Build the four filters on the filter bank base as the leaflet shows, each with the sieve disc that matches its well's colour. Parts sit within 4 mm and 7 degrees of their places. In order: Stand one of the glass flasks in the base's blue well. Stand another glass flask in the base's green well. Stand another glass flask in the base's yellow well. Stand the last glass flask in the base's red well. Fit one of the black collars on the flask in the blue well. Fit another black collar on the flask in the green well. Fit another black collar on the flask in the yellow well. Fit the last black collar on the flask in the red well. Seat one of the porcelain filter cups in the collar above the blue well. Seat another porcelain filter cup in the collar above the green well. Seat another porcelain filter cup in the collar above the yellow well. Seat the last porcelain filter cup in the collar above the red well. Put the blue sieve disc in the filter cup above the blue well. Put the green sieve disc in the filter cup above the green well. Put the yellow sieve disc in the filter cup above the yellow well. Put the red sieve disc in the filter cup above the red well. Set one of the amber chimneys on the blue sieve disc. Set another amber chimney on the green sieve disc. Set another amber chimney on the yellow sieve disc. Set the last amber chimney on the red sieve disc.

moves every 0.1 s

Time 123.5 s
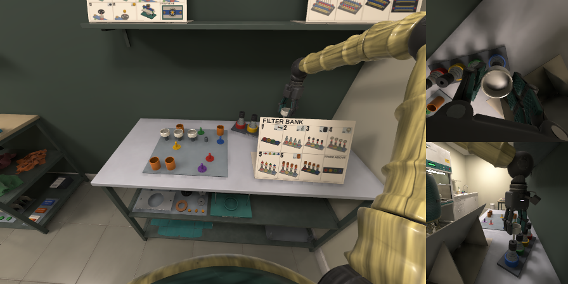C539 R607608451500600500553500415054e615506340 E487540

hold
R499499499
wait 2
R499500499
R499502499
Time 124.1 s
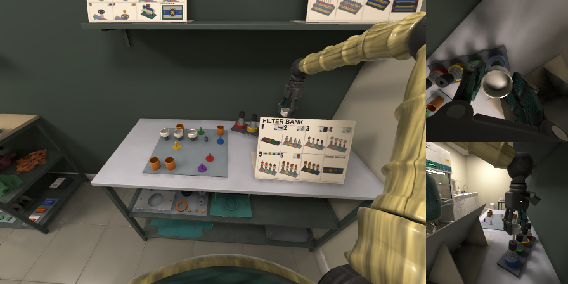C539 R607609451500600500553500415054e615506340 E487540

R499504499
R499505499
R499505499
R499505499
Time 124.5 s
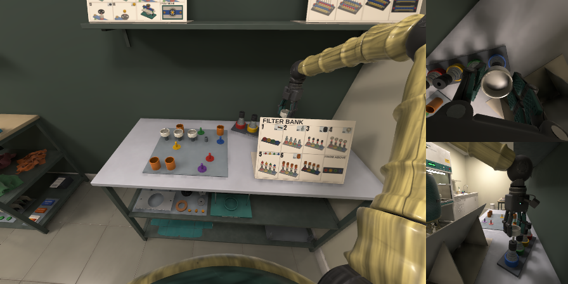C539 R606611451500600500553500415054e615506341 E487540

R499505499
R499505500
R499505500
R499505499
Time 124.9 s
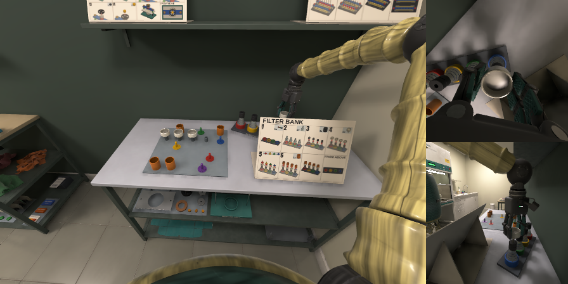C539 R606614451500600500553500415054e615507341 E487540

R500505499
R500504499
R499504500
R499505500
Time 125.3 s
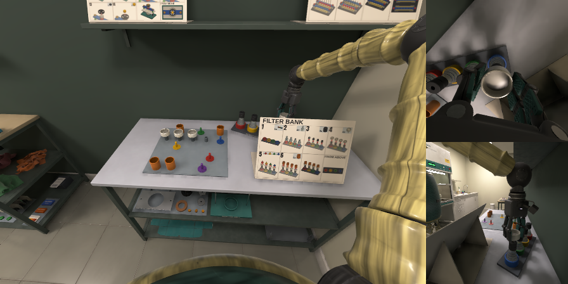C539 R606617451500600500553500415054e615508342 E487540

R499505500
R499505499
R500504499
R500504499
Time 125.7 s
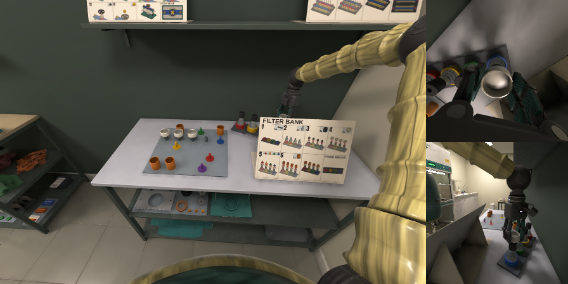C539 R607619451500600500553500415054e615509343 E487540

R499504500e503504501
R499503500
R500499499
hold
